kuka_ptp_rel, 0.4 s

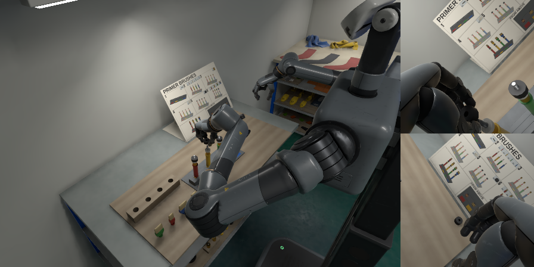R joints -17 61 13 126 65 -65 1, 470 -391 175, 0 0 -100, 94 35 0, 34, tips 17 21 124, 26 72 125, 6 72 124, -13 40 66. L joints 42 55 -60 131 25 -76 64, 514 64 191, 9 3 -100, -95 30 -8, 19, tips 17 -27 123, 25 -63 124, 6 -62 125, -14 -43 56. Torso joints 749. Camera 38 711 875, 48 -61 -63, -81 -58 -6

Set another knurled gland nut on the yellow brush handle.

R: PTP_REL {A1 -0.08, A2 -0.02, A3 0.08, A4 0.05, A5 0.01, A6 0.00, A7 -0.02}
R: GRIP(34.0)
L: PTP_REL {A1 -1.07, A2 -0.52, A3 -1.04, A4 -1.03, A5 -1.92, A6 1.18, A7 0.19}
L: GRIP(3.8)
